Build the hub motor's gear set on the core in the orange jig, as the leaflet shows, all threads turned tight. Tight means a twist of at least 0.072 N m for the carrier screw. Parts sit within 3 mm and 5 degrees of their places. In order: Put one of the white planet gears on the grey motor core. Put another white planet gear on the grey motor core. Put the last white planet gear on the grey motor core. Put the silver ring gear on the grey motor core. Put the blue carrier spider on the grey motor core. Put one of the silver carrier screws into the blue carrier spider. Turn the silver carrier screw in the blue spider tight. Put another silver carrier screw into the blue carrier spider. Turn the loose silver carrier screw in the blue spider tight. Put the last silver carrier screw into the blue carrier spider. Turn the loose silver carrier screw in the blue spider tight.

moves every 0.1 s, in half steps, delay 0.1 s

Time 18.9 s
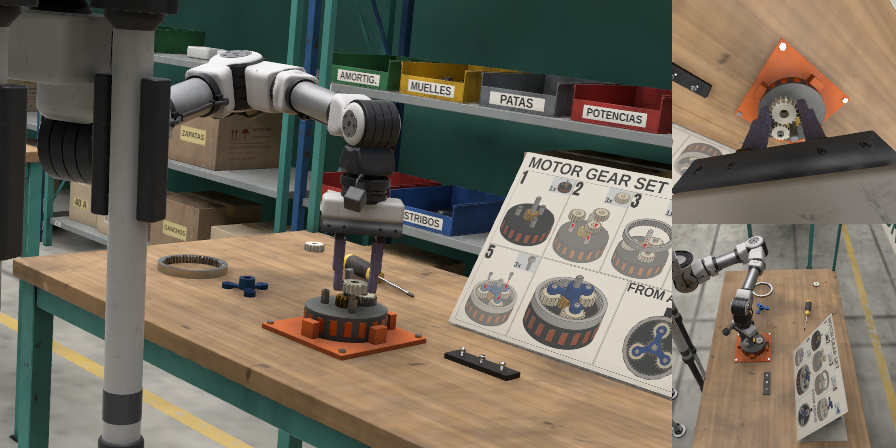C511 R516599631500600501400500493038e463535703

R498514504
R500508502
R500504500
R500504500
R500508500
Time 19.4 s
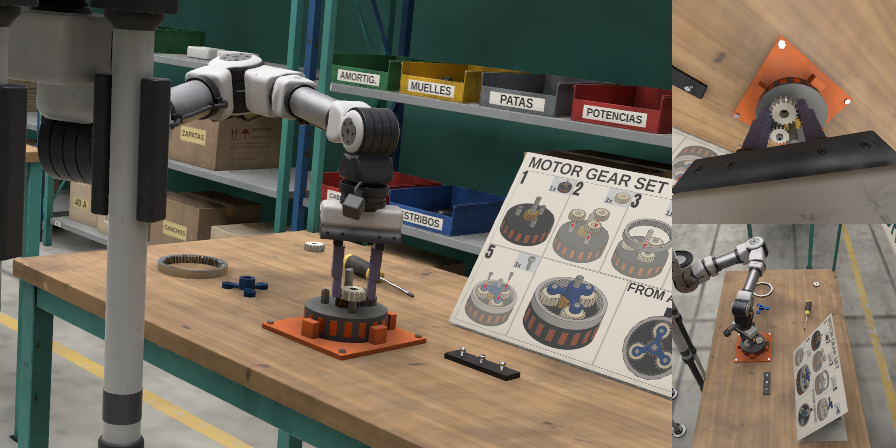C511 R516601632500600501400500493038e463536704

R502508500
R500508500
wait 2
R502506500
R502504502
hold
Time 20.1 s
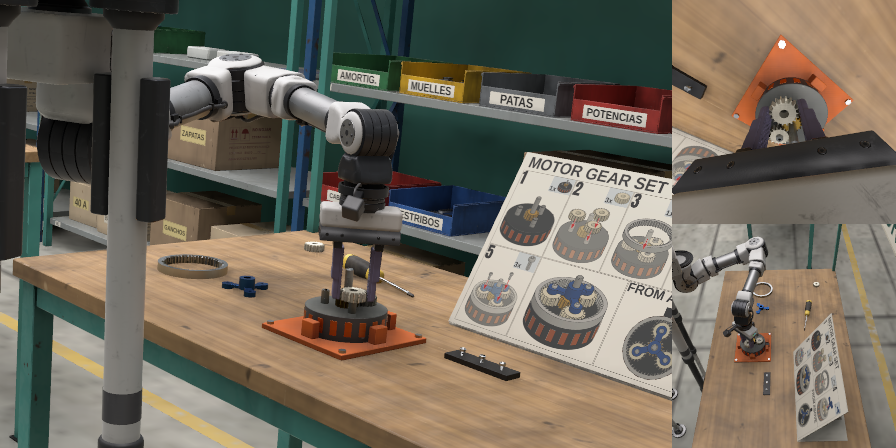C511 R516602632500600501400500493038e463536704

R502502502
R502502500500500500500
R500502500
hold
hold
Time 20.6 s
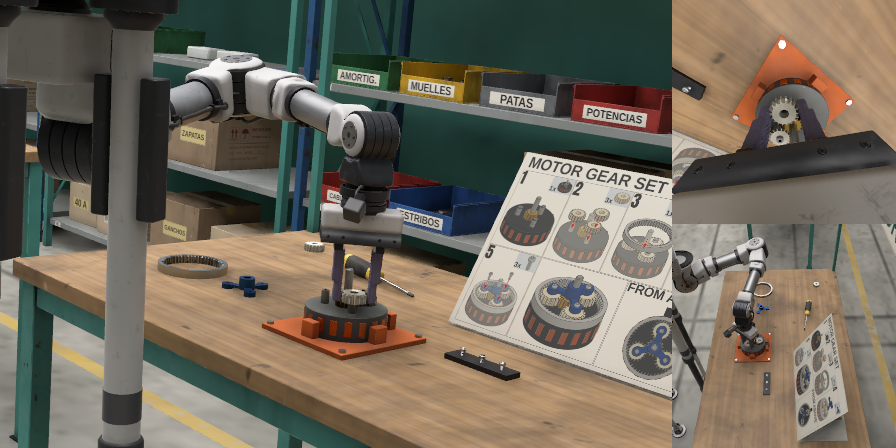C511 R516602632500600500400500493038e463537704

hold
R500502500
R500506500
R500510500
R500510500
R500510500
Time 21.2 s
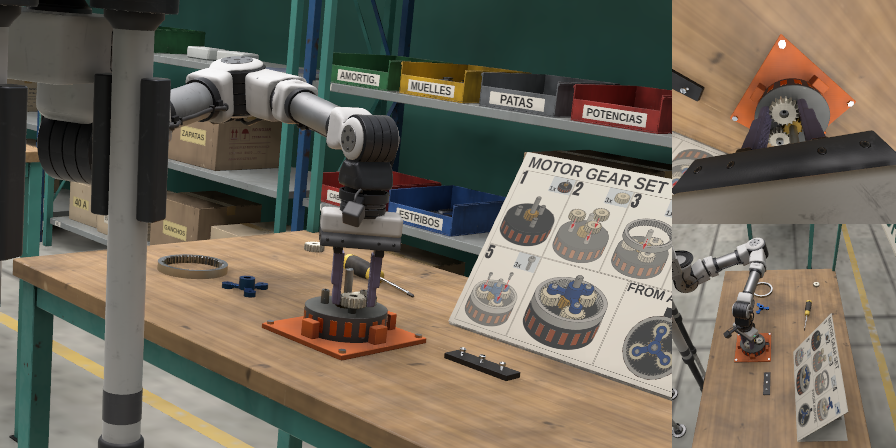C511 R516604632500600500400500493038e463537704

R500510500
R500510500
R500510500
R500508500
hold
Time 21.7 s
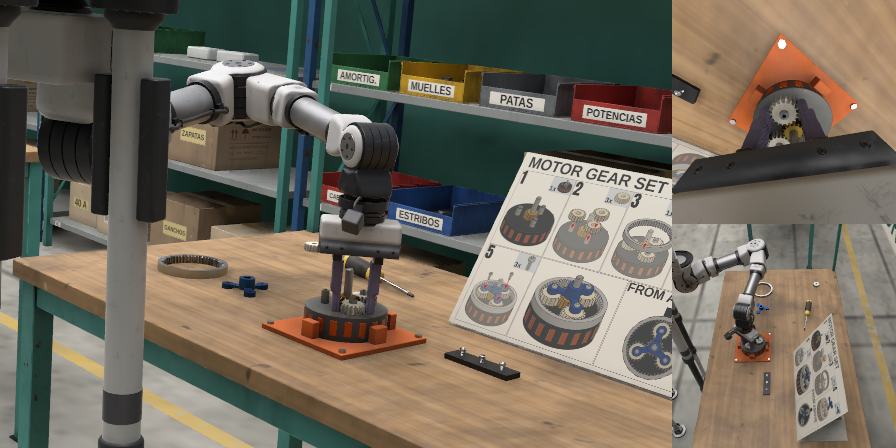C511 R516606632500600500400500493038e464539704

hold
R500500500
hold
hold
hold
R500500500500500500510
R500500500500500500508
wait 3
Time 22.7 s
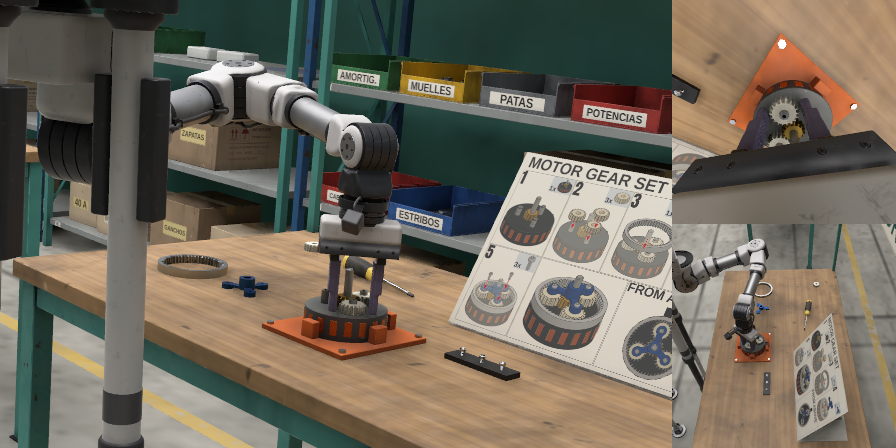C511 R516606632500600500400500493046e464539704

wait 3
R500482500
R498458502500500500506
R499428512500498500500
R496410530
R493432567500494500500
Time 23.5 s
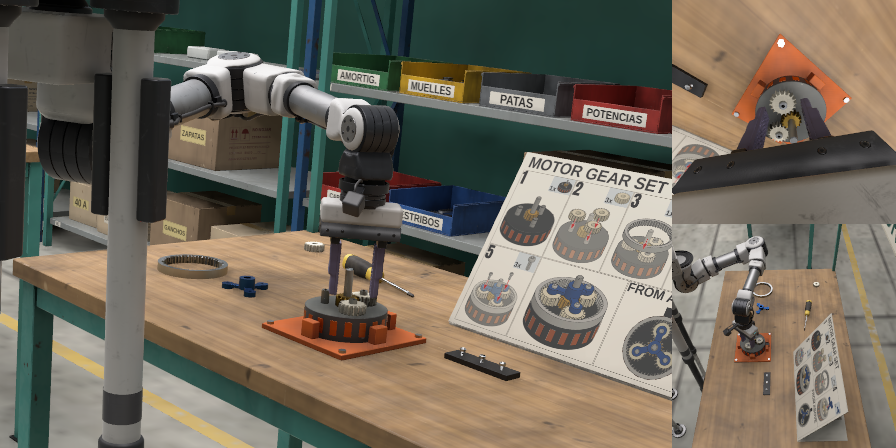C511 R516598633500600500400500493048e461534704

R490466601500490500500
R487494619500488500500
R487508623500488500500
R487514623500488502500
R487516623500488500500
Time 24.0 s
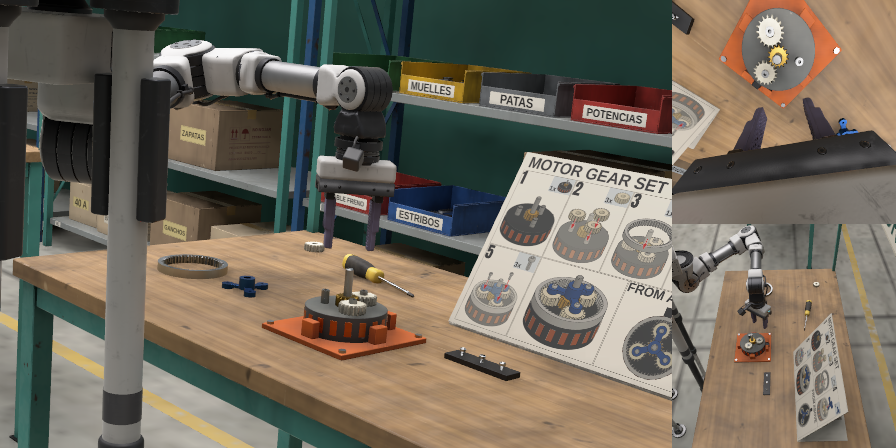C511 R513589658500600500401500485052e440533712

R487518623500488500500
R487518623502488500500
R487516623502490500500
R487516623500490500500
R487516623500488500500
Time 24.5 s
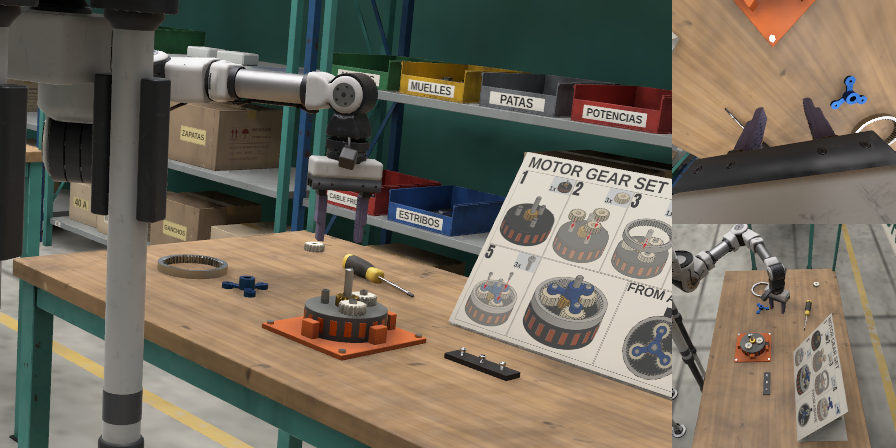C511 R509593691500600500403500474052e422539715

R487518623502488500500
R487518621502488500500
R487518621502488500500
R487518623502488500500
R489516623500488500500
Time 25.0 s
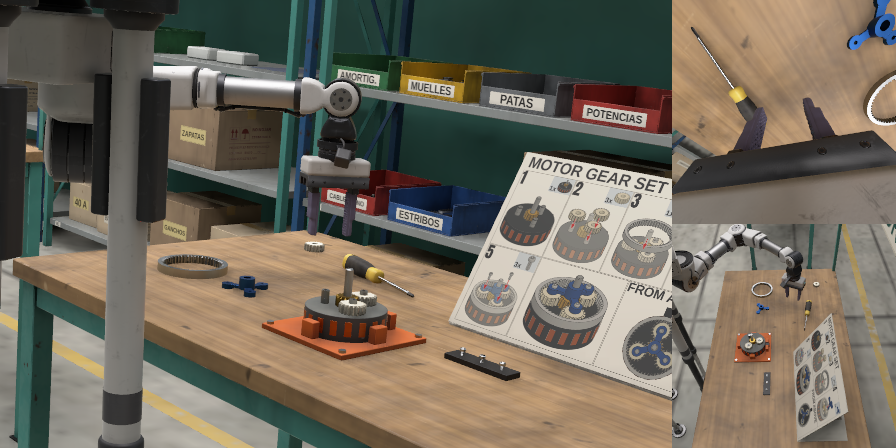C511 R505598724500600500407500464052e415543716

R489516623500488500500
R489518623502488500500
R489516621502490500500
R489516617502490500500
R492514605502490500500
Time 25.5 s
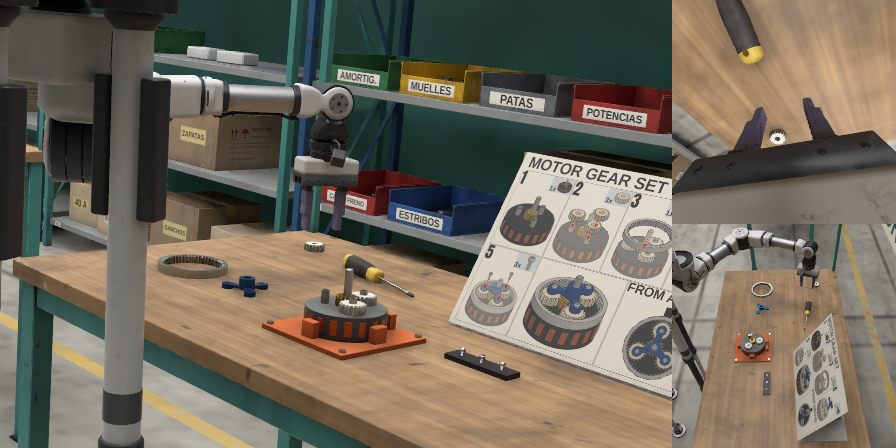C511 R501602757500600499411499454052e421546716

R494512587502492500500
R497508562504494500500
R499504542504496500500
R501502520
hold
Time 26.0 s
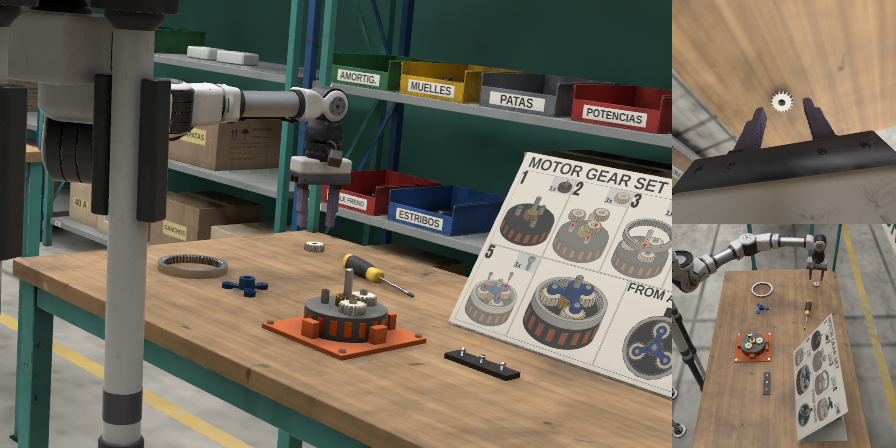C511 R498605778500600500415500448052e433549716

R502500500
hold
R502502500
R502514500
R500528500
R500540502
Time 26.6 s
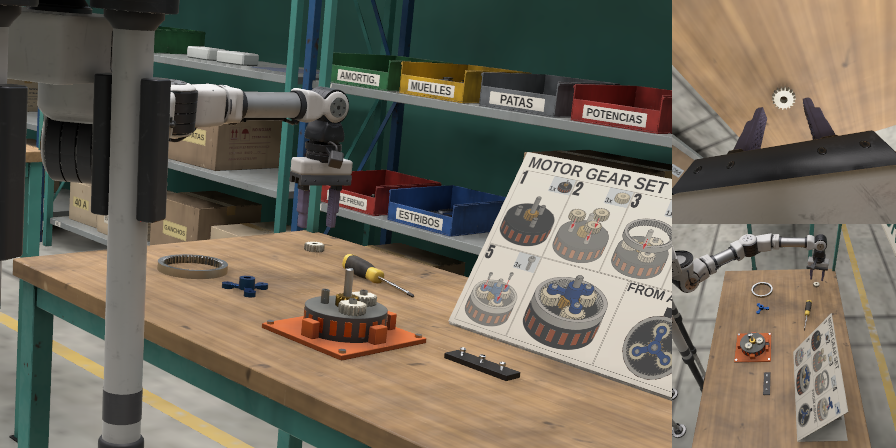C511 R498606779500600500415500448052e434550715

R500546502
R502538500
R500528500500500498500
R500512500
R500504500
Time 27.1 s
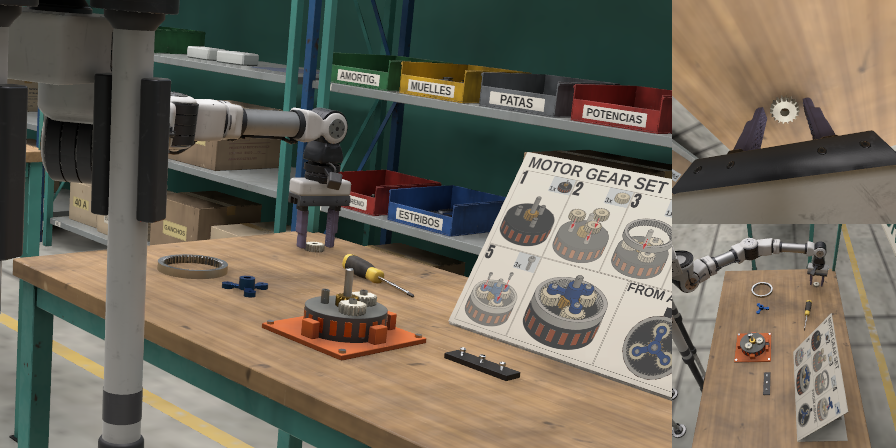C511 R499616779500600500415500448052e434555716

hold
hold
R500500500500500500460
R500500500500500500460
R500500500500500500460
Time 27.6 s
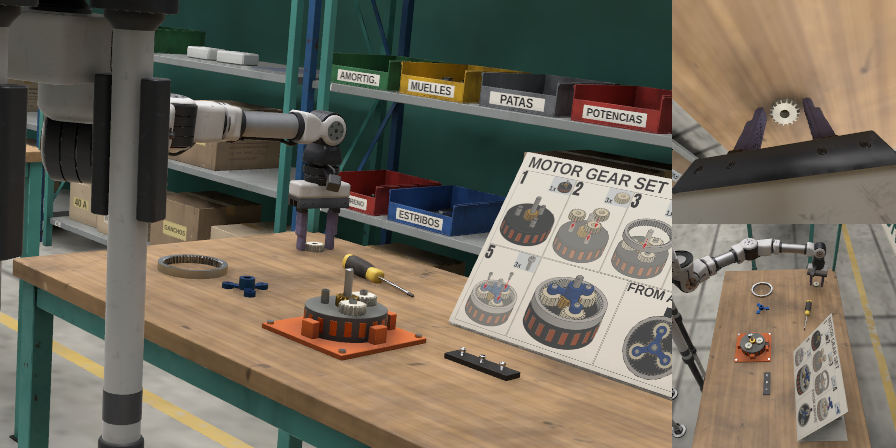C511 R499617779501600500415501448050e434555716

R500500500500500500460
R500500500500500500490
R500500500500500500490
R500500500500500500490
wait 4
R500478500
R500454494
R499432466500496500500
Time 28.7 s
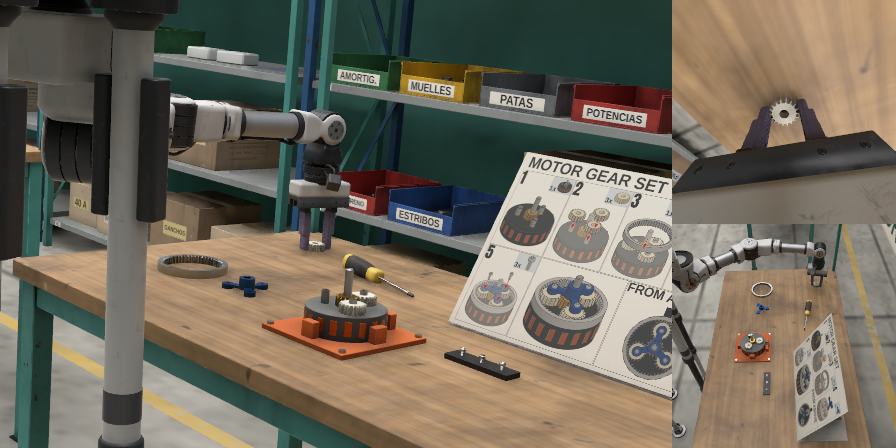C511 R499615779501600500415501448038e434554716

R503426434500492500500
R505442403498488500500
R505466381498486502500e438482501
R504480371498484502500
R504482369498484500500
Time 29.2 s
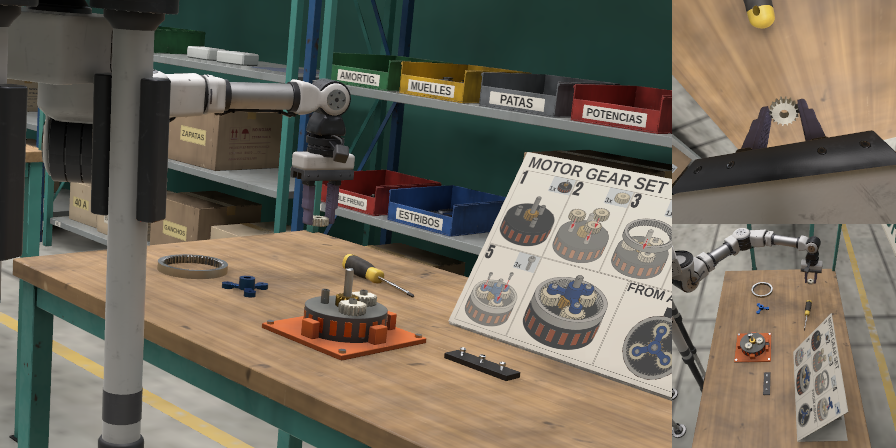C511 R500600760500600501419501441038e420546716

R506482367498484500500
R506482367498486500500
R506484369498486500500
R506482369498484500500
R506482369498484500500
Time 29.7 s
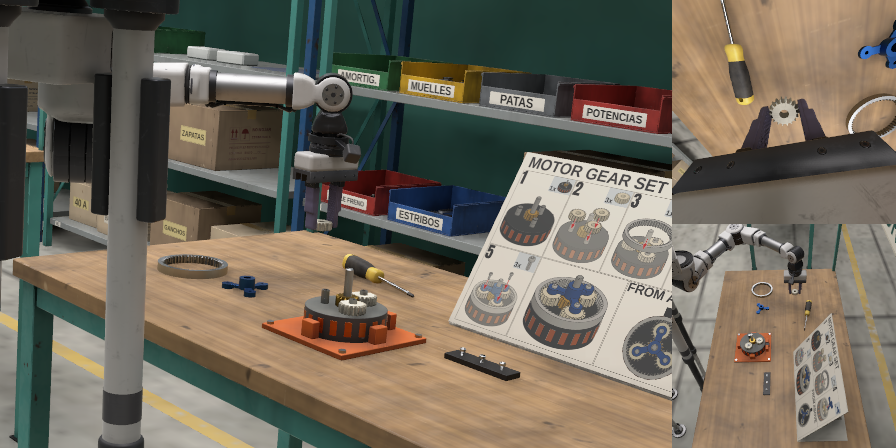C511 R502596725501600501428501431038e412541715

R506482369498484500500
R506482369498484500500
R506482369498484500500
R506482369498486500500
R506484369498486502500
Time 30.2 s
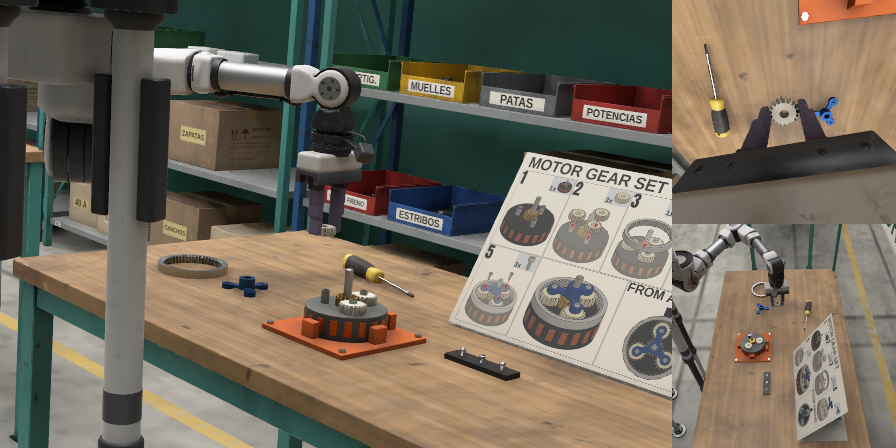C511 R504591691501600501439501421038e416534714

R506486369498484502500
R508488369500484500500e573476488
R506494369500484500500e583476482
R507504377498486500500
R505530407498490500500
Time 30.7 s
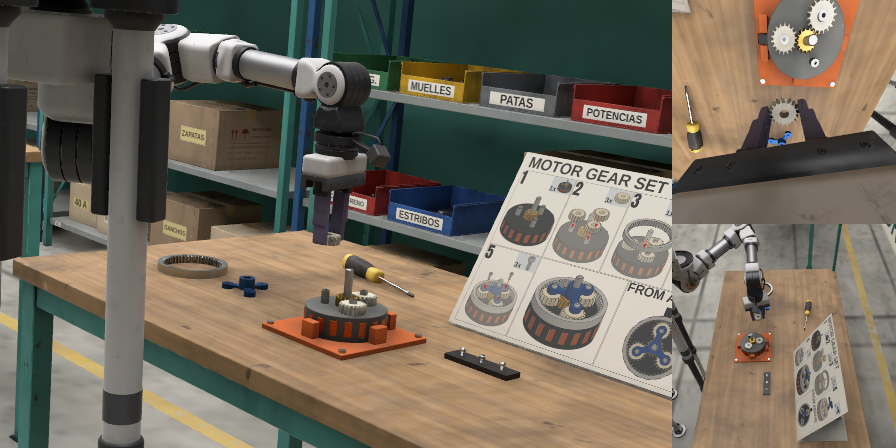C511 R506588656500600501451501413038e434527711

R502556442498494500500
R502556472
R501542490
R500522498
hold
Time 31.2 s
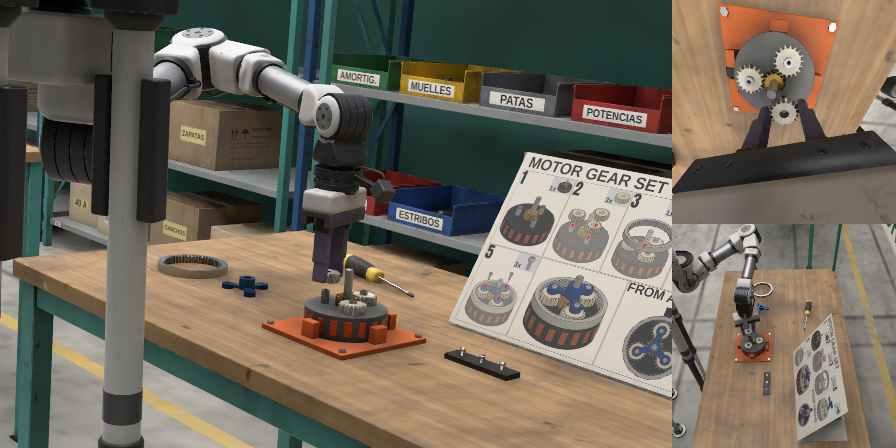C511 R506599642500600500455500411038e447528708

hold
hold
R500502500502498498500
R500504502
R500506500
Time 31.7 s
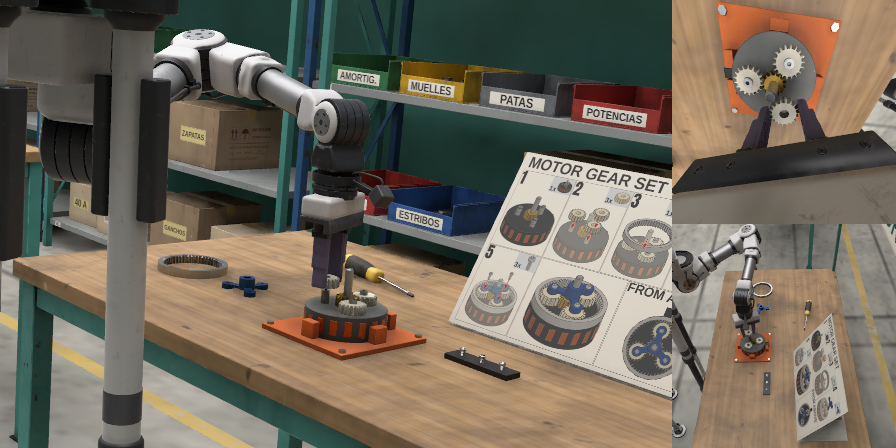C511 R506600642501600501456501410038e447528708

R500510500
R500510500
R500508500
R500506500
hold
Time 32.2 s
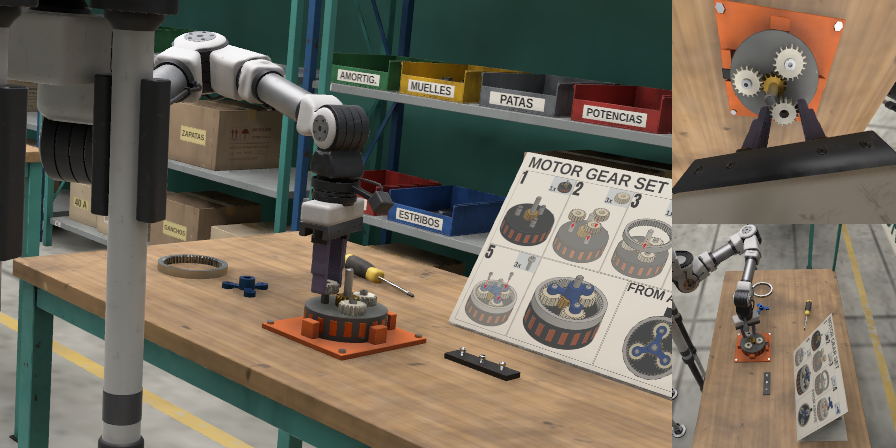C511 R506602642501600501456501410038e447529709

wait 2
R500502500
R500506500
R500510500
R500512500
R500512500
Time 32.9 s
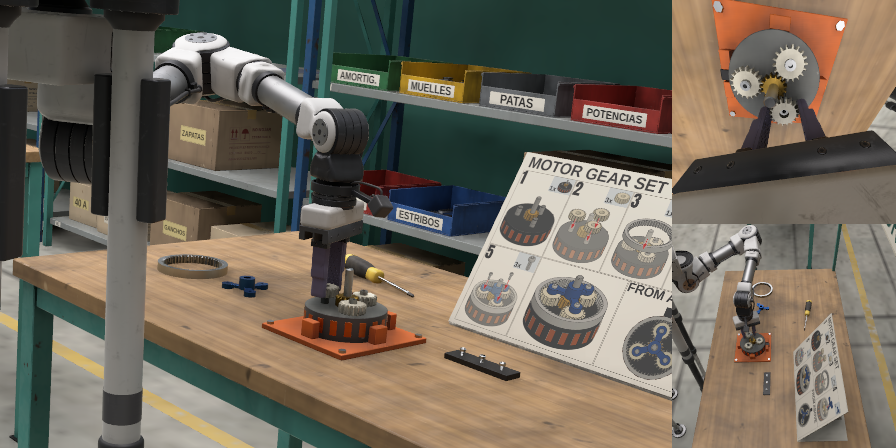C511 R506604642501600501456501410038e448530709

R500512500
R500510500
R500506500
hold
hold
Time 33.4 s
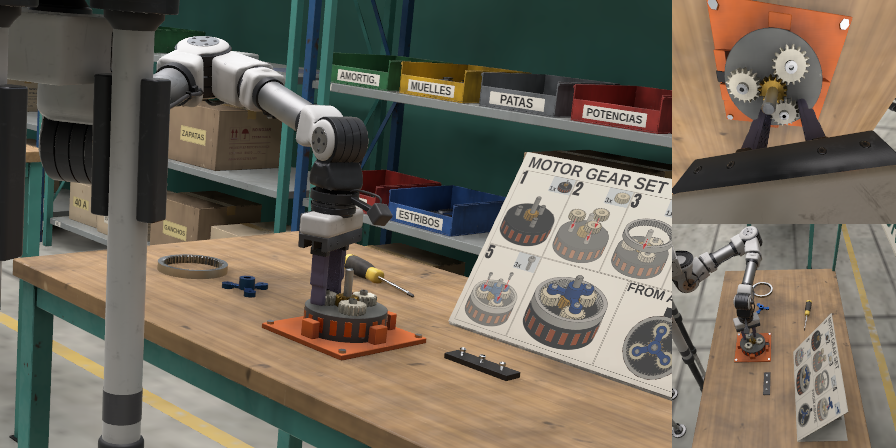C511 R506606642501600501456501410038e448531709

R500502500500500500510
R500502500500500500508
hold
hold
hold
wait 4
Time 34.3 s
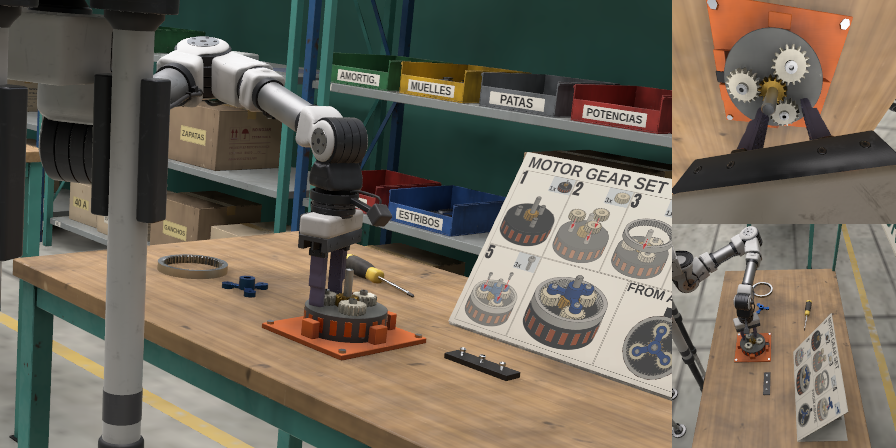C511 R506606642501600501456501410046e448531709

hold
R500480500
R494458504
R472446528
R446450554500498500480
R427472576
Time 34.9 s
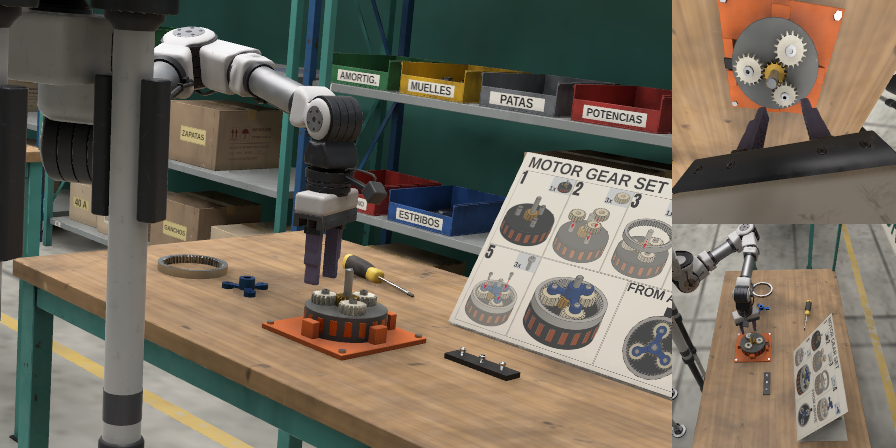C511 R502598646501600501456501410046e443528710

R418498586498496500500
R414512589
R412514589500496502500
R412516589500496502500e350536481
R412518589500496500500
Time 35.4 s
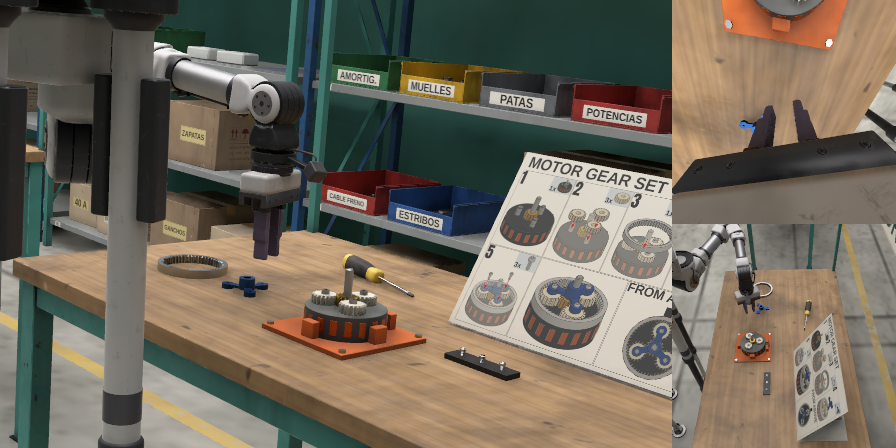C511 R480598669501600500459500409026e404531712

R413518591
R413518591500496502500
R414518589
R418518586500496500500
R428516578
